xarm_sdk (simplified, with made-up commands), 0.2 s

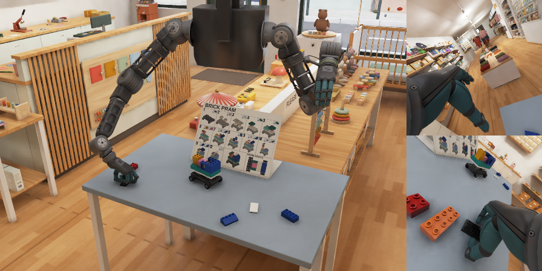R 448 -375 -4, -1 -1 -100, -1 100 -1, 26, tips 17 18 106, 16 75 107, 6 44 74, -10 40 66. L 449 437 466, 34 -1 -94, -94 0 -34, 96, tips 15 12 123, 21 -106 124, 4 -106 125, -13 -107 122. Base. Camera 1817 449 959, -86 -28 -42, -30 95 -2
right.set_servo_cartesian([448.0, -374.8, -3.6, -179.6, -0.4, -179.3])
right.set_gripper_position(234)
right.move_thumb(16.7, 18.2, 106.1)
right.move_index(16.4, 75.5, 107.4)
right.move_middle(6.0, 43.7, 74.5)
right.move_ring(-10.0, 40.0, 66.5)
left.set_servo_cartesian([448.9, 436.9, 465.9, -160.0, -0.5, -90.2])
left.set_gripper_position(850)
left.move_thumb(15.1, 12.0, 123.1)
left.move_index(21.1, -105.7, 124.2)
left.move_middle(4.0, -106.2, 125.3)
left.move_ring(-12.6, -106.9, 121.5)
base.move(0.0, 0.0, 0.0)

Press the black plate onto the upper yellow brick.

right.set_servo_cartesian([447.9, -374.9, -3.6, -179.6, -0.4, -179.4])
right.set_gripper_position(223)
right.move_thumb(15.9, 20.3, 106.1)
right.move_index(16.3, 73.1, 107.5)
right.move_middle(6.0, 43.7, 74.6)
right.move_ring(-10.0, 40.0, 66.6)
left.set_servo_cartesian([448.8, 437.0, 466.0, -160.0, -0.5, -90.2])
